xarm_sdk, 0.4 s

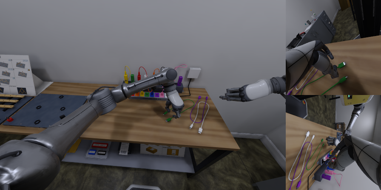R 549 -382 202, 64 37 -67, -50 87 0, 15, tips 15 28 134, 16 73 136, 7 47 80, -11 44 71. L 528 -136 57, 0 0 -100, 79 61 0, 13, tips 16 -30 122, 18 -72 124, 6 -46 80, -11 -44 71. Base. Head 4 42. Camera 139 3 556, 74 6 -67, 7 -100 0
right.set_servo_cartesian([548.8, -382.0, 201.6, 179.7, 47.9, -150.3])
right.set_gripper_position(127)
right.move_thumb(14.9, 28.5, 134.2)
right.move_index(16.4, 72.9, 135.6)
right.move_middle(7.0, 47.4, 80.2)
right.move_ring(-10.9, 43.6, 71.4)
left.set_servo_cartesian([528.2, -135.6, 56.6, -180.0, -0.3, 127.4])
left.set_gripper_position(107)
left.move_thumb(16.3, -29.9, 122.1)
left.move_index(17.8, -72.0, 123.7)
left.move_middle(6.4, -46.5, 79.6)
left.move_ring(-10.7, -43.5, 71.2)
base.move(0.0, 0.0, 0.0)
head.move(4.2, 42.2)

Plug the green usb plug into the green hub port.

right.set_servo_cartesian([548.7, -381.8, 201.6, 179.5, 47.9, -150.4])
right.move_thumb(14.5, 28.9, 133.8)
right.move_index(16.3, 72.9, 135.5)
right.move_middle(7.0, 47.4, 80.3)
right.move_ring(-10.9, 43.6, 71.1)
left.set_servo_cartesian([522.0, -127.8, 37.7, -180.0, -0.1, 126.1])
left.set_gripper_position(106)
left.move_thumb(16.2, -30.1, 122.1)
left.move_index(17.1, -71.5, 123.6)
left.move_middle(6.3, -46.6, 79.8)
left.move_ring(-10.7, -43.5, 71.3)
